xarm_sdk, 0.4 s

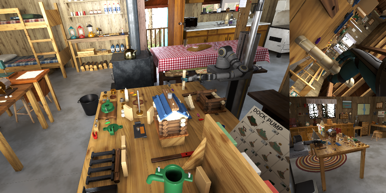R 506 139 929, 50 -86 -10, 86 51 0, 50, tips 12 8 104, 18 71 105, 3 70 105. Base. Camera 997 1500 1545, -7 -87 -49, -99 11 -6
arm.set_servo_cartesian([505.9, 138.5, 928.7, 178.9, 84.1, 119.3])
arm.set_gripper_position(527)
arm.move_thumb(12.2, 8.0, 104.4)
arm.move_index(17.9, 70.8, 105.2)
arm.move_middle(3.3, 70.5, 104.8)
base.move(0.0, 0.0, 0.0)

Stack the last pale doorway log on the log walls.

arm.set_servo_cartesian([505.9, 138.3, 928.7, 178.6, 84.1, 119.1])
arm.set_gripper_position(370)
arm.move_thumb(12.3, 15.8, 104.4)
arm.move_index(17.9, 62.6, 105.0)
arm.move_middle(3.3, 62.6, 104.9)
base.move(0.1, 0.0, 0.0)
